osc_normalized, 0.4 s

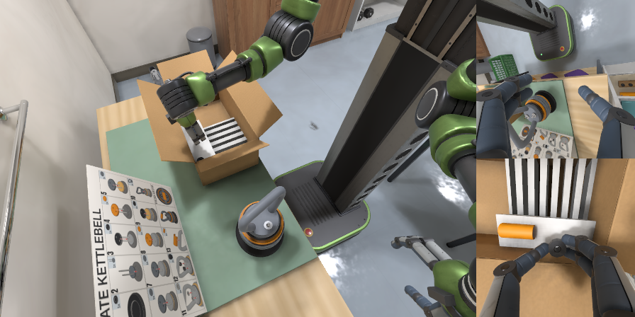R 539 -180 191, -14 -2 -99, -17 99 1, 18, tips 0 -17 144, 12 18 146, -12 18 146. L 265 390 263, -15 -40 -90, 30 85 -43, 70, tips 0 44 145, 12 -43 147, -12 -43 147. Base. Camera 575 333 776, -18 -52 -83, -92 40 -5

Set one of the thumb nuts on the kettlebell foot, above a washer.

[-0.133, 0.302, 0.217, 0.034, -0.082, 0.426, 0.95, 0.000, 0.000, 0.000, 0.000, 0.000, 0.000, 0.000, 0.000, 0.000, 0.000, 0.000, 0.000, 0.000, 0.000, 0.000, -0.11, 0.000, 0.000, 0.000, 0.000, 0.000, 0.000, 0.000, 0.000, 0.000, 0.000, 0.000, 0.000]
